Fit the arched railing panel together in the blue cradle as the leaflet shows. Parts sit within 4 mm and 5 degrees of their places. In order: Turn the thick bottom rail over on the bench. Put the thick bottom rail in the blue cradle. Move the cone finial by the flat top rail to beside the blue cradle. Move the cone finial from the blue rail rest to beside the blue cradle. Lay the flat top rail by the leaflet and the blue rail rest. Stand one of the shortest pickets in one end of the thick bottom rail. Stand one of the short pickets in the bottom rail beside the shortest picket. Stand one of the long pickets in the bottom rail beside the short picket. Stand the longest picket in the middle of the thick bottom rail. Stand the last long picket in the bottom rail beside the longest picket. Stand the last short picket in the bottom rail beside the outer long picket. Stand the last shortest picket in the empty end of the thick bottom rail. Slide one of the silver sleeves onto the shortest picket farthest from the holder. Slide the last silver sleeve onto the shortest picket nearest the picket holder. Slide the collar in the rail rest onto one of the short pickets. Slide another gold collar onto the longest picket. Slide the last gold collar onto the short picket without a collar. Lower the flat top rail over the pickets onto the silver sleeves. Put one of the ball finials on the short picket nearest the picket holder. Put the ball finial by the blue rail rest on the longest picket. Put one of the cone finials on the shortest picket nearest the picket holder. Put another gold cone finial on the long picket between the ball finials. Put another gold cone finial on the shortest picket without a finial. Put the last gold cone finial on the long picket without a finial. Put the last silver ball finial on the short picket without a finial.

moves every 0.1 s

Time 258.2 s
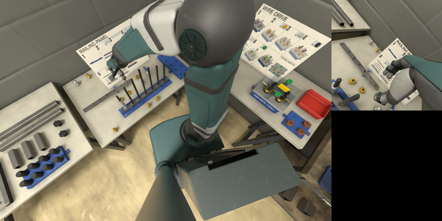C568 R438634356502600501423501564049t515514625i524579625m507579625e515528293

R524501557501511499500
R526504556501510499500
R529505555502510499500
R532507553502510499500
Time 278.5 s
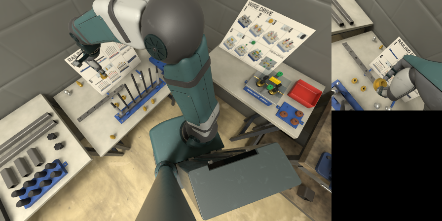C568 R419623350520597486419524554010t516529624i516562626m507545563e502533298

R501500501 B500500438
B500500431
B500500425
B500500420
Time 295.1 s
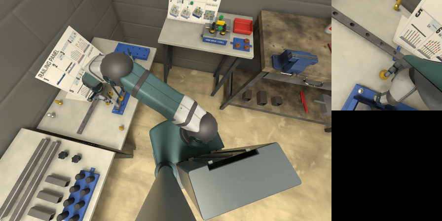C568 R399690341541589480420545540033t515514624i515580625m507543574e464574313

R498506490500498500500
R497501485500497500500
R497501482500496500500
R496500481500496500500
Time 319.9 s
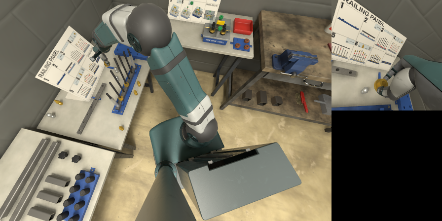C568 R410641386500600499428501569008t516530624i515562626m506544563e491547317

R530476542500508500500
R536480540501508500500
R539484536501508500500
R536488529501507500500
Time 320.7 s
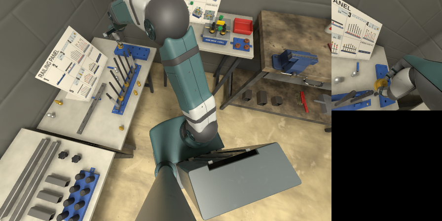C568 R431630408500600500440500580008t515530624i515562626m506544563e500545322

hold
R501499500
R501501499
R503510495
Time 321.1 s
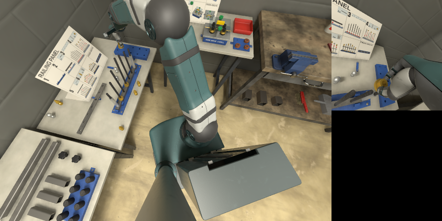C568 R431630408500600500440500580008t516530624i515562626m506544563e500544321

R506519492501500501500
R505521493
R502517497
R500513499500501500500
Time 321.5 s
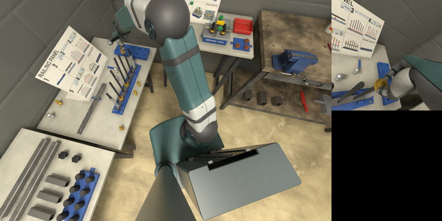C568 R433638406499600501440499580008t516530624i515562626m506544563e500545322

R501510500499502501500
R502506500498507504500
R502503501496511507500
R502502501495514509500
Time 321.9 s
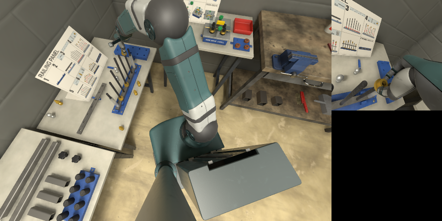C568 R433641406494600498447498585008t515530624i515562626m506544563e500545322

R502503501495515510500
R503503500495516511500
R503503500495516511500
R503504500496515512500
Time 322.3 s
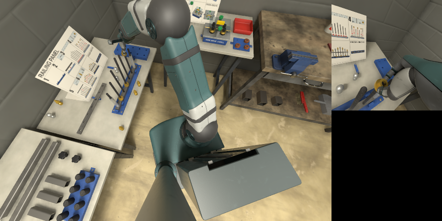C568 R433642406478597494468499595008t515530624i515562626m506544563e501545322

R503504500497515512500
R503505499497514513500
R503505499498514513500
R503505499499514514500
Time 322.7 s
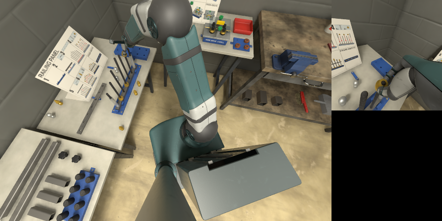C568 R433644406460591496488499599008t515530624i515562626m506544563e502544322

R503505499499513515500
R503506499499513515500
R503506499500512516500
R503507499501511516500
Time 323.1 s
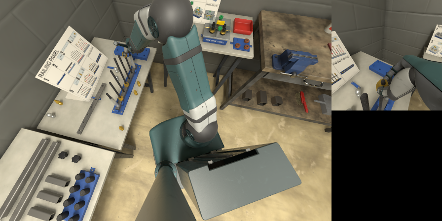C568 R434645406441580504506499600008t515530624i515562626m506544563e502544322

R503507498502510517500
R502508498502509517500
R502508498503508517500
R501507499503507517500
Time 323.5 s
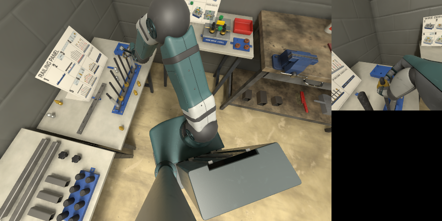C568 R434647405426566514518500598008t515530624i515562626m506544563e501547325

R501508499504506517500
R501509498504505515500
R501512498503504512500
R501522499501502507500
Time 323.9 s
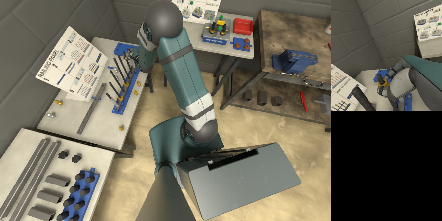C568 R434651405414546523526500597008t515530624i515562626m506544563e497552330

R500533500
R500542501
R500546501
R500547500
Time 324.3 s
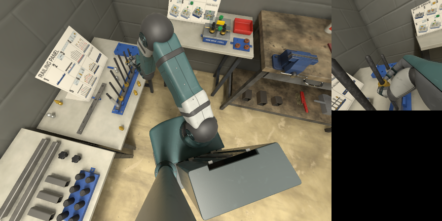C568 R434666405414544524527500596008t515530624i515562626m506544563e492564337

R500547500
R500543500
R501537501
R501527500
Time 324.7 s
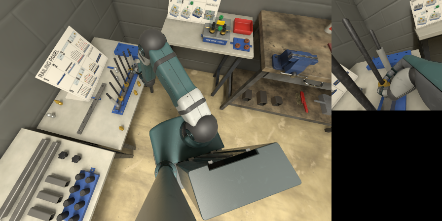C568 R434682405413544524527500596008t515530624i515562626m506544563e488579343

R501518500
R501508500
hold
hold
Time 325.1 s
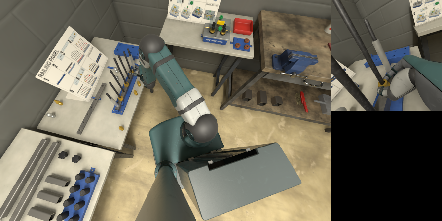C568 R434689405413544524527500596008t515530624i515562626m506544563e487584345

R500500500
hold
Rt501506499i501494499
Rt499500500i500499500
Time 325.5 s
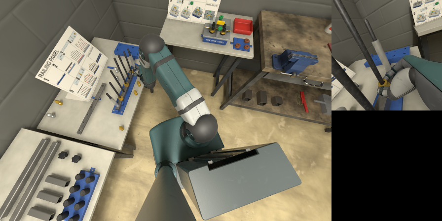C568 R434689405414544524527500596009t515529624i515562626m506544563e487584345

Rt500498500i500502500
Rt500496500i500504500
Rt500493499i500509499m500500502
Rt500493500m500497504
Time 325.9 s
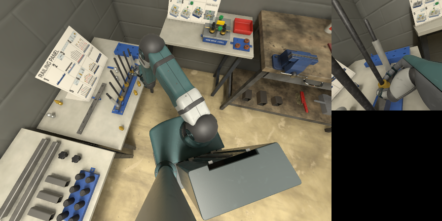C568 R434689405414544524527500596017t515524624i515568625m506544564e487584345

Rt500497500i500505500m500499507
Ri500501500m500500506
Rm500501506
Rm500501504
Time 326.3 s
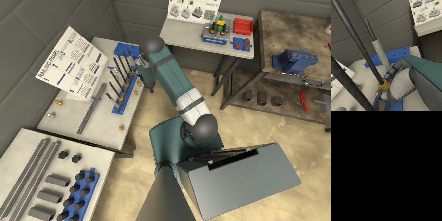C568 R434689405413544524527500596020t515522624i515571625m506543572e487584345

Rm500500502
Rm500500502
Rm500500501
R506495498500501500500
R516487495500502500500
R525474493501503500500
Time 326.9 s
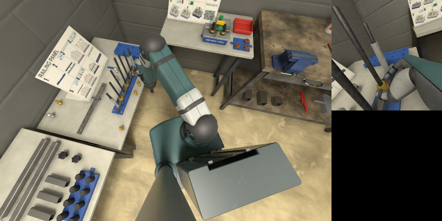C568 R437687404414544525528500596020t515522624i515571625m506543574e488581344

R531462491501504500500
R528454486501502498500
R520451479501499494500
R509453473501495489500
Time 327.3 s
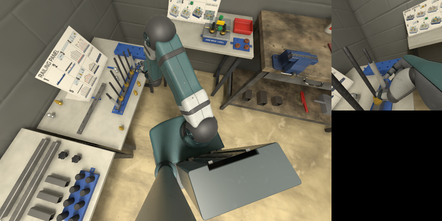C568 R448670399416547528530498595020t515522624i515571625m506543574e496563338

R499457469502491486500
R492462467503489485500
R489467466503487484500
R488470467503487484500
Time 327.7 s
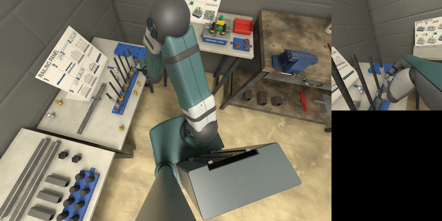C568 R447654386424562519516489598020t515522624i515571625m506543574e502545323

R487472468503486485500
R486474469503486485500
R486476470502486486500
R486478471502486486500
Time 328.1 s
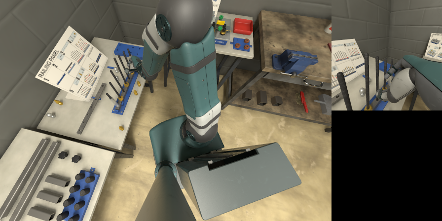C568 R443644373436577509494484598020t515522624i515571625m506543574e508534308

R486479473503486486500
R485480474503485487500
R483480475503485487500
R481481477503485487500
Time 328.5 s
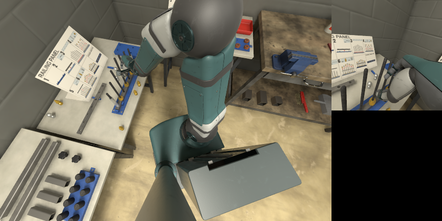C568 R438637363451587501471483594020t515522624i515571625m506543574e514529297

R480483479503484488500
R478486481504484488500
R477489483504484488500
R475491484503484489500
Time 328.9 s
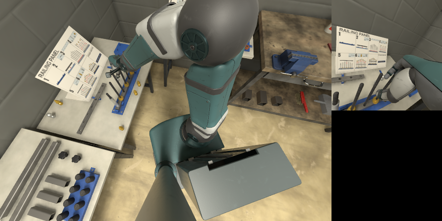C568 R431631355468595497448485584020t515522624i515571625m506543574e516528292

R474494485503484489500
R473497485503484489500
R473500486503484489500
R472502487504484489500
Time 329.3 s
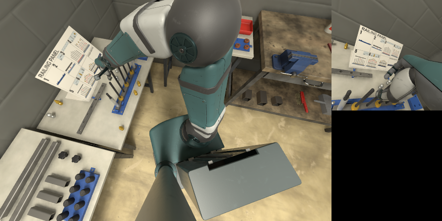C568 R421630350484599496429491570020t515522624i515571625m506543574e511529293

R472504487504484490500
R474505488503485491500
R478504491503488493500
R485503494502492495500
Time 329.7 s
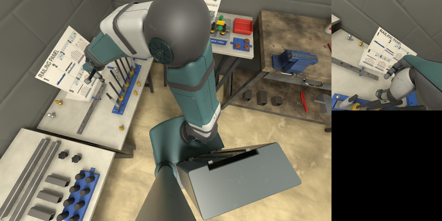C568 R411631346498600499415499553020t515522624i515571625m506543574e503532296

hold
hold
R500500499500500500500
R500500499
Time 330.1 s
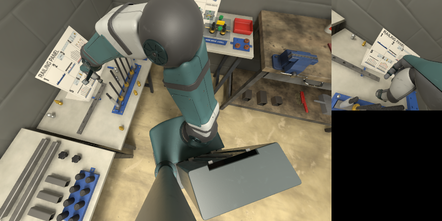C568 R410632345500600500413500550020t515522624i515571625m506543574e501533296

hold
B503500502
B513500508
B528500516
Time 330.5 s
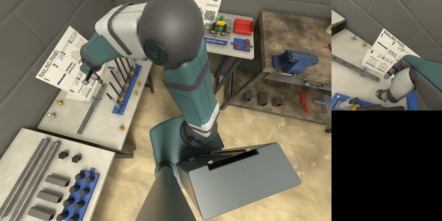C568 R410631345500600500413500550020t515522624i515571625m506543574e501533297

B542501524
R499501502 B553501530
B560502534
B564502536
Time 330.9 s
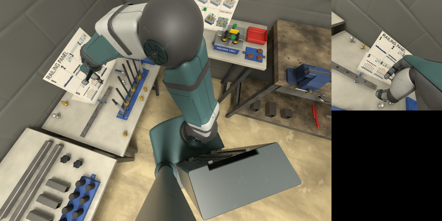C568 R410632345500600500413500550020t515522624i515571625m506543574e500533299

B563502536
B559502533
B551502529
B540501522
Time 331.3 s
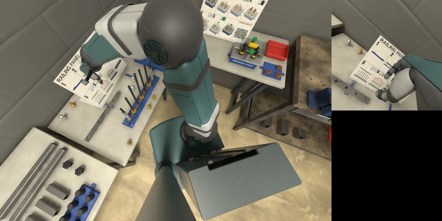C568 R410632344500600500413500550020t515522624i515571625m506543574e502533295

B525501513
R501499499 B511500505
hold
hold
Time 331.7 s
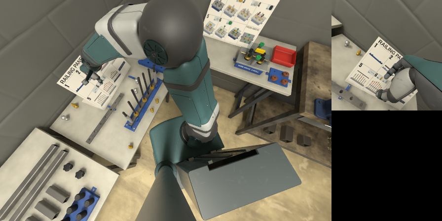C568 R410632345500600500413500550020t515522624i515571625m506543574e502533296

hold
hold
Rt500499501i500502501m500500502
Rt500491502i501511502m499502513
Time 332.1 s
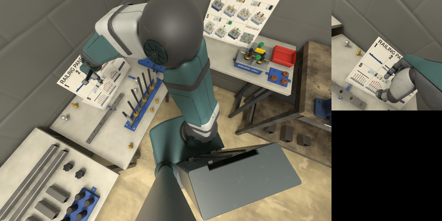C568 R410632345500600500413500550020t515522625i515572625m506543574e502533296

Rt500479501i503522501m498517537
Rt500472499i506528499m497540547
Rt500474497i504520498m499554535
Ri506513497m502547515
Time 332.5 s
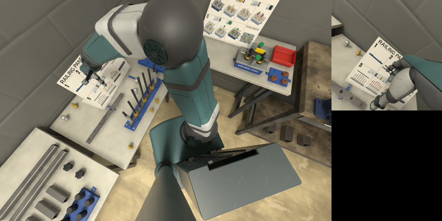C568 R410632345500600500413500550079t515495625i520600626m504578623e502533296

Rm503525501
Rm502512500
Rt501500500i501500500m501500500
R498506496t500511501i500484501m500487500
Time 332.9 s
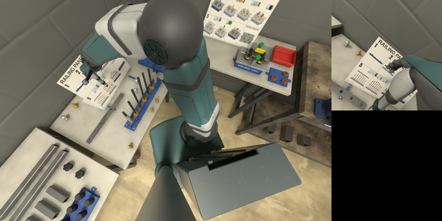C568 R410632345500600500413500550096t515488623i524605624m506604625e502533296

R496516491499500501500t500516501m500488500
R493528484498500501500t500514501i500487501m500488500
R490537479497500502500t500512500i500488500m500488500
R488543476497500502500t500513500i500488500m500488500
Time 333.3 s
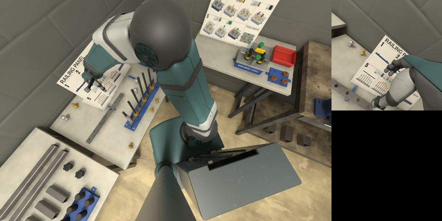C568 R407642339499600497413500550068t515505625i524587626m506588625e496535297

R487545475497500502500t500502500i500501500m500500499
R487545474497499502500t500511499i500498499m500496499
R488544474497499502500t500503500i500496500m500495500
R488545475497499502500i500496500m500495501
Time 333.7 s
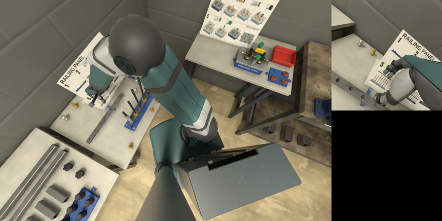C568 R402660329496600493413500549051t515515624i524581625m506581625e485543298

R488545476497499502500t500501500m500500501
R488546478498499502500t501514498i499494499m500495499
R490546479498499502500t500501500i500499500m500499500
R493542483498499501500t500507499i500494499m500494499
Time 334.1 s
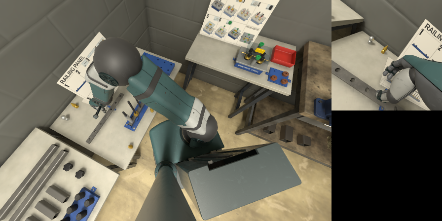C568 R398677321495599490412500548041t515521624i524577625m506577625e473553299

R495534489499499501500t500494501i500502501m500501501
R498521495i500501500m500501500
R500509498
R500501499i500501500
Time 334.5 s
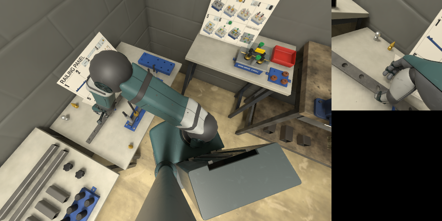C568 R396689317494599488412500547045t515517625i524577625m506577625e467560299

hold
R500500500t500502500i500499500m500499500
R500506500t500504500
R500515501t500508499i500496500m500497500
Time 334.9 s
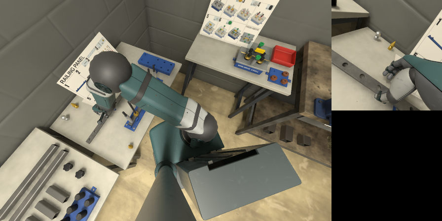C568 R396691317494599488412500547043t516519625i524577625m506577625e466561299

R500522501t500503500i500498500m500499500
R500523501t500498500m500499500
R501517500
R501508500
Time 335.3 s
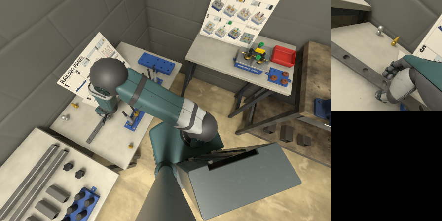C568 R396699317494599488412500547041t515519624i524575625m506575625e463567301

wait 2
R500500500
hold
Rt500505500i500495500m500496500
hold
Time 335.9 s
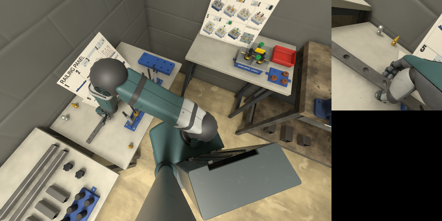C568 R396699317494599488412500547037t515520624i524572625m506573625e463568301

Ri500495500m500496500
Rt500504500i500495500m500496500
Rt500504500i500495500m500496500
Rt500504500i500495500m500496500
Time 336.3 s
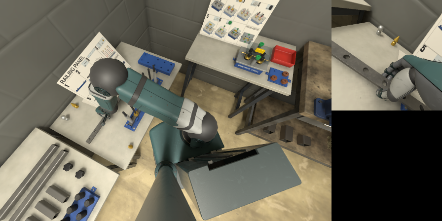C568 R396699317494599488412500547028t516525625i524568626m506569625e463568301

Rt500505500i500500499m500496501
Rt500501499i500498499m500501500
Rt500510497i499493498m500497498
Rt501518495i499489498m500492497
Rt502523493i498486497m499489496
hold
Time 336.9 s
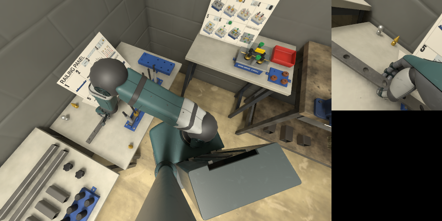C568 R396699317494599488412500547024t516527624i524567626m506567625e462568301

hold
hold
R500496500
R500492500
R500486500
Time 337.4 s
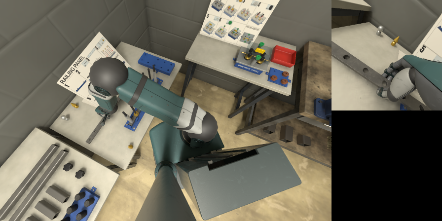C568 R396697317494599488412500547024t515527624i524566626m506567625e463567301

R500480500
R500479501
R500480501
R500487500
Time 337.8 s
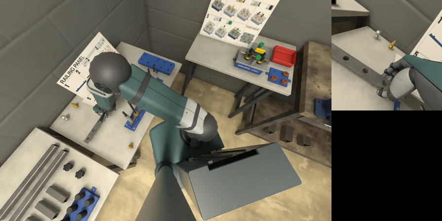C568 R396690317494599488412500547024t515527624i524566626m506567625e466562300

hold
hold
hold
R501494500
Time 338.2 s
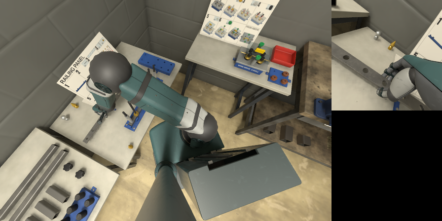C568 R396690317494599488412500547024t515527624i524566626m506567625e467561299

R502490500
R502485500
R502482500
R502476500
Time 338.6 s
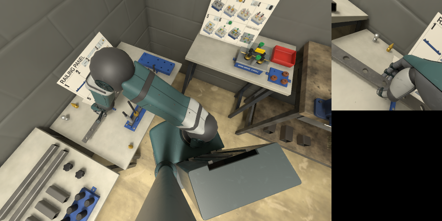C568 R396684317494599488412500547024t515527624i524566626m506567625e469558299

R503473500
R504470499
R504470499
R503470499
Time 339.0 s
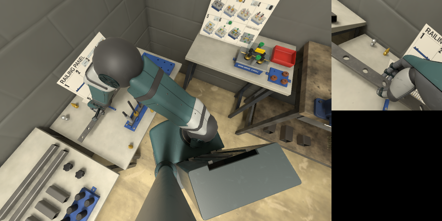C568 R398673316494599489412500547024t515527624i524566626m506567625e475550297

R503470500
R503470500
R504470499
R503470499
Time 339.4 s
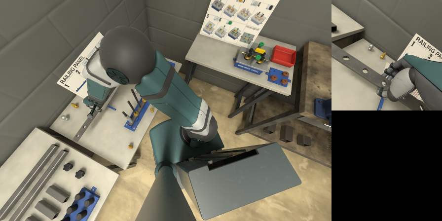C568 R399662316494599489412500547024t515527624i524566626m506567625e482543295

R503470499
R503470500
R504470500
R504470499
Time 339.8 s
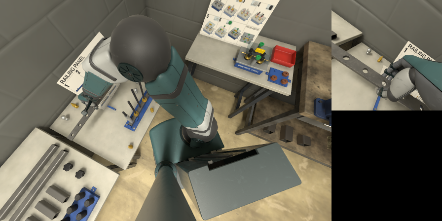C568 R400651316494599489412500547024t515527624i524566626m506567625e490538292

R503470499
R503470500
R503470500
R503470500
